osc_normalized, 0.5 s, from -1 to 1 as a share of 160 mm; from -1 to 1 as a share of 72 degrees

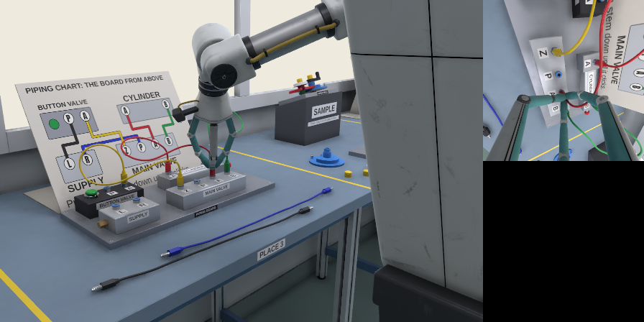R 696 -329 882, 34 -23 -91, 74 -53 41, 0, tips 0 -1 196, 6 5 199, -8 6 198. Base. Camera -70 268 1187, 71 -64 -29, -67 -75 1

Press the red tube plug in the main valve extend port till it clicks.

[-0.011, 0.009, 0.190, 0.000, 0.000, 0.000, 0.78, 0.000, -0.177, 0.040, 0.193, 0.114, 0.062, -0.179, 0.107, 0.059, -0.002, 0.000, 0.000]
